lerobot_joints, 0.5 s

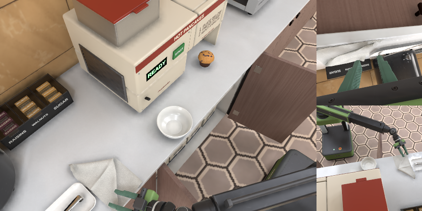R joints -56 334 -54 -41 61, 744 796 44, 86 33 -39, -36 93 0, 36. Torso joints 473. Camera 503 858 953, 36 -42 -84, -75 -66 1
{"j1.pos": -56.3, "j2.pos": 334.2, "j3.pos": -53.9, "j4.pos": -41.1, "j5.pos": 61.3, "grip.pos": 33, "t1.pos": 473.2}

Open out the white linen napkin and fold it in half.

{"j1.pos": -56.5, "j2.pos": 339.7, "j3.pos": -51.0, "j4.pos": -42.4, "j5.pos": 59.1, "grip.pos": 33, "t1.pos": 473.2}
